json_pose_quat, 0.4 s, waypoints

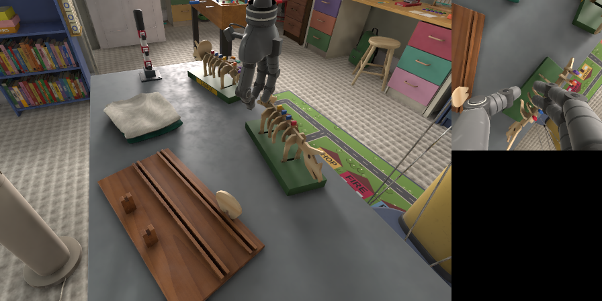R 720 -191 189, -7 -7 -100, -75 -66 10, 22, tips 0 -23 176, 15 21 178, -15 21 178. Camera 912 325 500, -17 -72 -67, -98 21 2
{"arm": {"position": [0.720, -0.191, 0.189], "rotation": [0.045, 0.911, -0.411, -0.016], "gripper": 0.022, "thumb": [0.000, -0.023, 0.176], "index": [0.015, 0.021, 0.178], "middle": [-0.015, 0.021, 0.178]}}

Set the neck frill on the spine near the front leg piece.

{"arm": {"position": [0.792, -0.059, 0.163], "rotation": [0.039, 0.901, -0.432, -0.010]}}
